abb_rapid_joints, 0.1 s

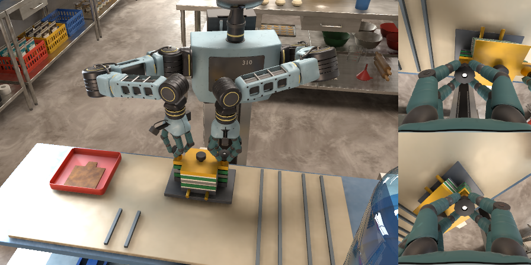R joints 95 61 -80 121 -80 101 23, 397 -213 160, 0 0 -100, -78 -63 0, 12, tips 19 -14 130, 19 14 130, -19 15 130, -19 -15 130. L joints 114 2 -102 81 -65 83 -22, 428 -68 160, 0 0 -100, -12 -99 0, 12, tips 19 14 129, 19 -14 130, -19 -14 129, -19 14 130. Torso joints 671. Base. Camera 1270 -171 897, -79 2 -61, 4 100 -1
T_ROB_R: MoveAbsJ [95.2,60.5,-80.1,121.0,-80.5,100.9,22.8], vmax, fine, tool0;
T_ROB_R: g_MoveTo 12.1;
T_ROB_R: Set_thumb [18.7,-14.3,129.8];
T_ROB_R: Set_index [18.6,14.0,130.0];
T_ROB_R: Set_middle [-18.6,14.9,130.1];
T_ROB_R: Set_ring [-18.6,-14.5,130.0];
T_ROB_L: MoveAbsJ [113.9,2.1,-102.3,81.5,-64.6,83.4,-21.8], vmax, fine, tool0;
T_ROB_L: g_MoveTo 12.4;
T_ROB_L: Set_thumb [18.8,14.3,129.4];
T_ROB_L: Set_index [18.6,-14.3,129.7];
T_ROB_L: Set_middle [-18.6,-13.8,129.5];
T_ROB_L: Set_ring [-18.6,14.1,129.9];
Set_torso [670.6];
Set_base [0.0,0.0,0.0];

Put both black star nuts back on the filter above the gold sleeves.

T_ROB_R: MoveAbsJ [95.9,60.5,-81.2,120.9,-80.4,100.3,63.0], vmax, fine, tool0;
T_ROB_R: g_MoveTo 0.0;
T_ROB_R: Set_thumb [17.9,-2.0,124.8];
T_ROB_R: Set_index [19.6,-8.7,118.2];
T_ROB_R: Set_middle [-17.6,-6.5,119.6];
T_ROB_R: Set_ring [-17.6,8.4,118.0];
T_ROB_L: MoveAbsJ [110.6,2.7,-99.0,81.6,-68.5,85.6,-61.1], vmax, fine, tool0;
T_ROB_L: g_MoveTo 0.0;
T_ROB_L: Set_thumb [17.5,-1.0,122.4];
T_ROB_L: Set_index [20.6,12.7,114.7];
T_ROB_L: Set_middle [-16.6,13.2,114.5];
T_ROB_L: Set_ring [-16.6,-14.0,113.9];
